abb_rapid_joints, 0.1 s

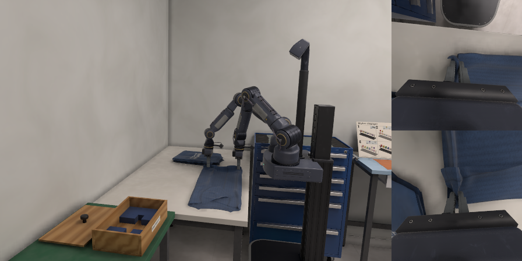R joints -24 65 -21 80 0 41 14, 543 -80 41, 0 0 -100, 0 100 0, 7. L joints -44 63 -3 105 -25 27 66, 336 -79 41, 0 -1 -100, 0 100 -1, 8. Torso joints 572. Base. Camera 282 1854 614, 18 -97 -17, -98 -18 2
T_ROB_R: MoveAbsJ [-24.4,65.4,-21.5,79.8,-0.1,41.3,14.2], vmax, fine, tool0;
T_ROB_R: g_MoveTo 7.0;
T_ROB_L: MoveAbsJ [-44.2,62.8,-3.3,105.4,-25.5,27.4,66.4], vmax, fine, tool0;
T_ROB_L: g_MoveTo 7.9;
Set_torso [572.3];
Set_base [0.0,0.0,0.0];

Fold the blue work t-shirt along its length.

T_ROB_R: MoveAbsJ [-26.1,63.5,-21.7,79.8,-0.2,43.8,15.1], vmax, fine, tool0;
T_ROB_R: g_MoveTo 7.9;
T_ROB_L: MoveAbsJ [-44.3,59.1,-3.1,107.2,-25.1,29.6,65.8], vmax, fine, tool0;
T_ROB_L: g_MoveTo 4.4;
Set_base [0.1,0.0,0.0];
